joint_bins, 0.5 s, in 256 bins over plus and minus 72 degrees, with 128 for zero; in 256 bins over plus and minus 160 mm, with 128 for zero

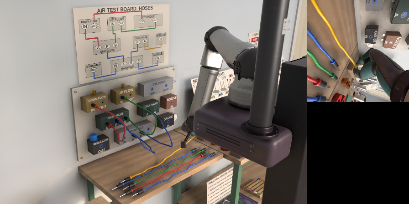R joints 34 86 13 97 17 -64 -76, 495 -267 921, 2 -76 -65, 100 2 0, 3, tips 16 34 124, 16 59 126, 6 45 63, -10 42 56, -22 42 51. Torso joints 967. Base. Camera -405 790 1604, 71 -61 -35, -66 -75 0

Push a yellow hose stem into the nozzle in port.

122 108 125 142 137 114 114 0 128 132 126 130 123 126 128 128 128 128 128 128 128 128 128 127 128 128 128
